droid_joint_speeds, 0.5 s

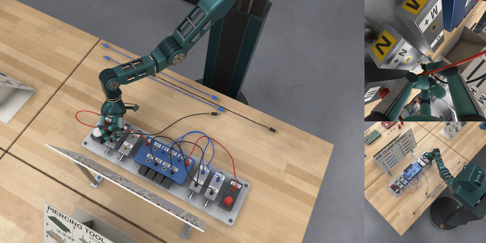R joints 31 41 57 11 -91 -51, 649 -211 73, 74 30 -60, 57 19 80, 20, tips 0 29 104, 9 5 151, -14 8 153. Torso joints 690. Base. Camera 975 245 1233, -40 -19 -90, -46 89 2

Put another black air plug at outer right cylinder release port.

[0.00, -0.01, 0.03, 0.00, -0.01, 0.00, 0.79, 0.000, -0.002, 0.000, 0.044, 0.024, 0.010, -0.043, 0.024, 0.018, 0.000, 0.000, 0.000, 0.000]
